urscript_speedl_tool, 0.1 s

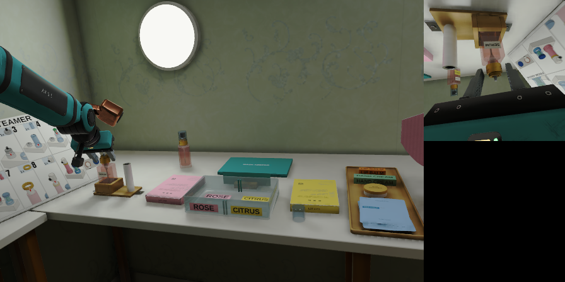R -370 290 1031, 1 71 71, -100 0 1, 46. Camera 1168, -2 25 97, 100 9 0

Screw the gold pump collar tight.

speedl(in_tool([-0.002, 0.005, 0.005, -0.16, 0.65, -0.18]), a=5)
rq_move(149)
